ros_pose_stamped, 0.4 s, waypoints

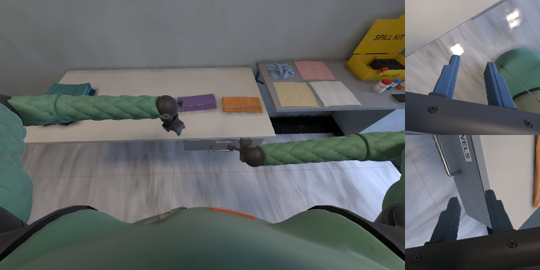R 522 -209 881, 64 0 -76, 76 0 64, 34. L 559 135 971, 17 0 -99, -64 -76 -11, 34. Base. Head 0 56. Camera 133 -1 1578, 55 0 -83, 0 -100 0
right_pose: {position: {x: 0.5219, y: -0.2088, z: 0.8806}, orientation: {x: 0.665, y: 0.663, z: 0.244, w: 0.241}}
right_gripper: {position: 0.0344}
left_pose: {position: {x: 0.5592, y: 0.1346, z: 0.9715}, orientation: {x: -0.935, y: 0.344, z: -0.080, w: 0.029}}
left_gripper: {position: 0.0339}
base: {forward: 0.0000, left: 0.0000, turn_left: 0.000}
head: {pan: -0.001, tilt: 0.979}

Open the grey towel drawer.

right_pose: {position: {x: 0.5393, y: -0.1548, z: 0.7599}, orientation: {x: 0.652, y: 0.654, z: 0.272, w: 0.270}}
left_pose: {position: {x: 0.5593, y: 0.1349, z: 0.9713}, orientation: {x: -0.935, y: 0.344, z: -0.080, w: 0.029}}
head: {pan: 0.000, tilt: 0.978}
